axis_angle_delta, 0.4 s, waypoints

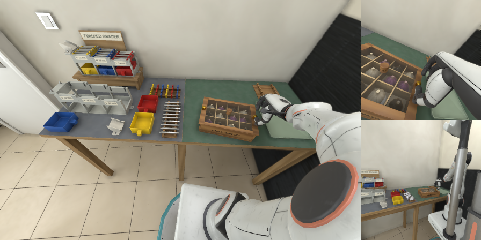R 534 -149 96, 26 13 -96, 96 -15 24, 25, tips 24 34 156, 24 98 156, 9 63 101, -14 56 88, -30 56 81. Base. Camera 16 168 614, 63 10 -77, 16 -99 0

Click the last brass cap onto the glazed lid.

position: -0.1 0.4 -0.2; rotation: 0.94 0.32 -0.10 19.8; gripper: 2.4; thumb: 0.0 0.0 -0.1; index: 0.0 0.1 0.0; middle: 0.0 -0.1 0.4; ring: 0.0 0.1 0.4; little: 0.0 0.0 0.3
base: 0.0 0.0 0.0
